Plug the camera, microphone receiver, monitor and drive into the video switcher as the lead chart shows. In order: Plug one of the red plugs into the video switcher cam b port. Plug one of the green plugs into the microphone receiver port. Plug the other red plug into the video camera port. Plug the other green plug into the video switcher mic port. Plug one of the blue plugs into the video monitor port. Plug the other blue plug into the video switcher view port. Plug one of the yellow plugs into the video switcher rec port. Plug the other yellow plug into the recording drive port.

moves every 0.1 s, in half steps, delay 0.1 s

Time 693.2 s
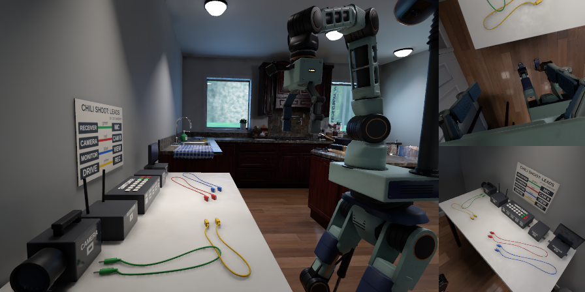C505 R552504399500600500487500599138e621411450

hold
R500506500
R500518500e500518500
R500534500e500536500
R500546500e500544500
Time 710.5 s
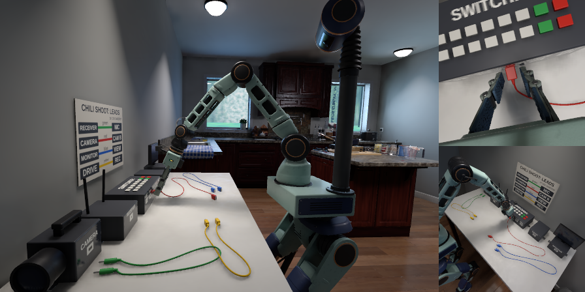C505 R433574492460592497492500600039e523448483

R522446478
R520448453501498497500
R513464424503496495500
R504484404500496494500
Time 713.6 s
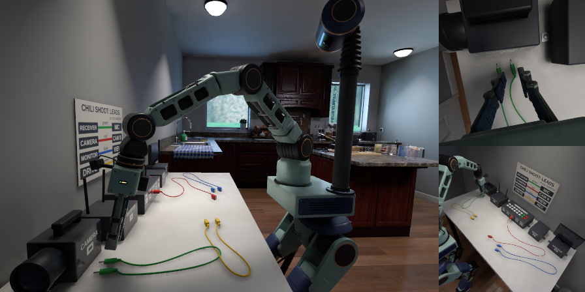C505 R435571381479598495478500598030e518465426

hold
hold
R498516501500498500504
R495532504
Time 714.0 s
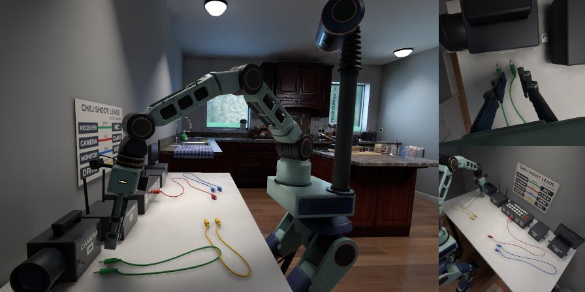C505 R434570381479598495478500598030e518465426

R493544504500498500500
R496546501500498500500
R498538501500498500500
R500528500
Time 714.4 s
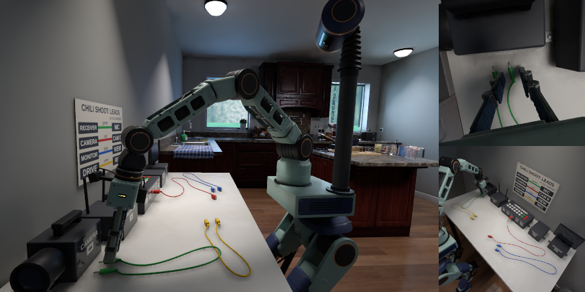C505 R433579382479598495477500597034e515469425

R500514500
hold
hold
R500502500500500500479
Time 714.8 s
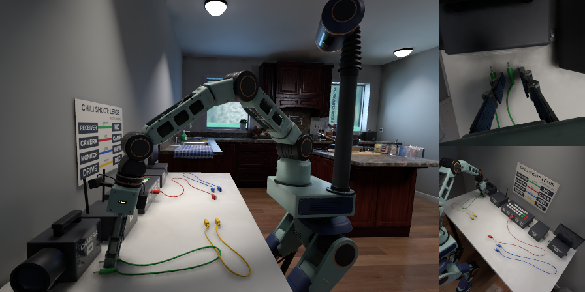C505 R433582382479598495476500597034e514470424

hold
hold
hold
hold
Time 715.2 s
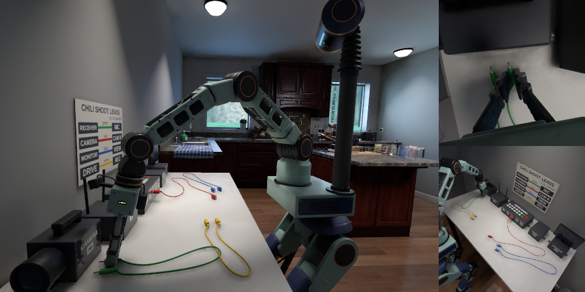C505 R433583382479598495476500597013e514470424

R500502500
R500506500
hold
R500506500
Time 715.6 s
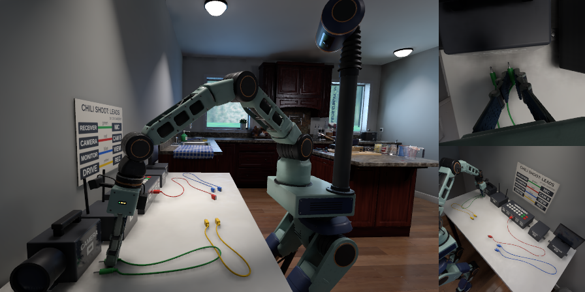C505 R433583382479598495476500597013e514470424

hold
hold
R500506500500500500494
R500506500500500500494
R500506500500500500494
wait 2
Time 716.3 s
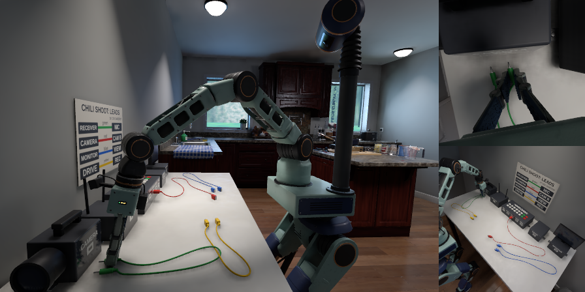C505 R433583382479598495476500597011e514470424

hold
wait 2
R500488500
R502468499
R508442504500502500500
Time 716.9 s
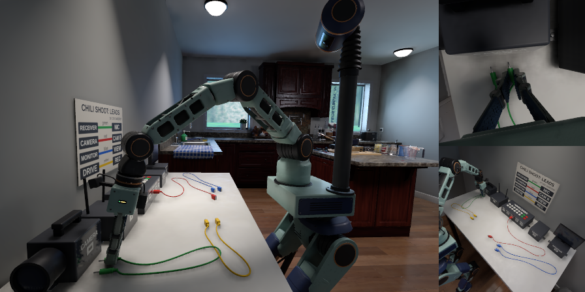C505 R433581382479598495476500597011e514470424

R516428509500504500500
R533430523500510500500
R549442534501514502500
R560462541501516502500
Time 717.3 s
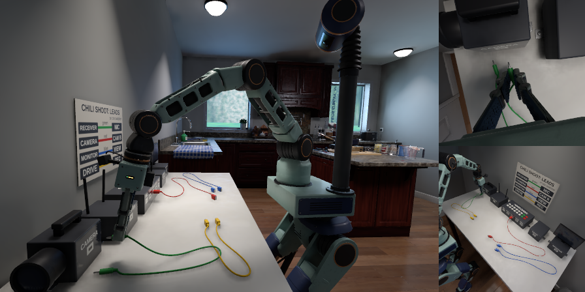C505 R437568384478598495480500598011e520461428

R561478538501516502500
R546490531503514501500
R532498521502510499500
R516500511
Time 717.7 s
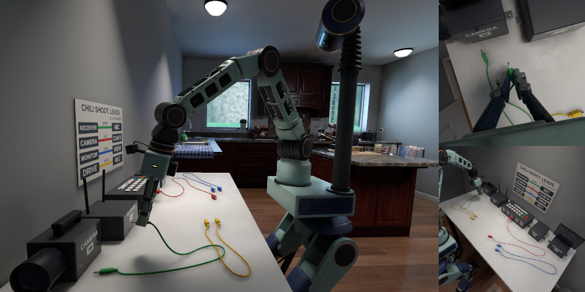C505 R450562393475597498492500600010e532449432

hold
hold
hold
R496506518
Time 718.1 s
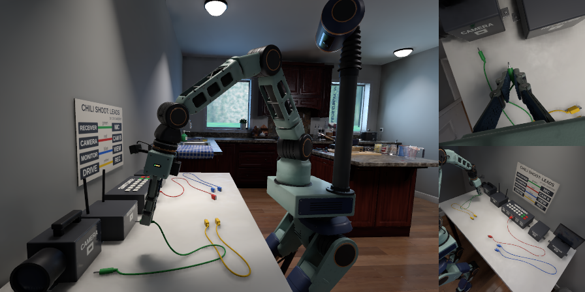C505 R451562394476597499493499600010e533448432

R491514543
R485520568
R484524584
R483528594
